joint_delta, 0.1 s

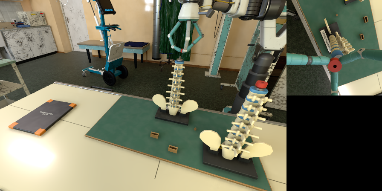R joints 107 64 -97 60 -88 96 -134, 594 -534 1073, 6 -1 -100, 64 -77 4, 20, tips 0 -16 166, 15 9 166, -14 8 167. Torso joints 369. Base. Camera 1246 -486 1253, -80 -30 -52, -34 94 -1

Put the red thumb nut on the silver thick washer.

R503507501482493506420485t500506497i492496496m508495495 B500500500
